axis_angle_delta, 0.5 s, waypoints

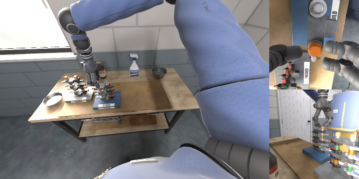R 676 110 237, -1 1 -100, -99 17 1, 32, tips 0 -30 165, 15 24 160, -15 24 160. Base. Head -15 45. Camera 135 -24 656, 67 -18 -72, -26 -97 0

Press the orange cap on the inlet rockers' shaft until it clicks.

position: 0.1 0.0 -1.2; rotation: -0.78 -0.61 -0.17 0.2; gripper: 2.5; thumb: 0.0 0.7 -0.6; index: 0.0 -0.2 0.0; middle: 0.0 -0.1 0.0
base: 0.0 0.0 0.0
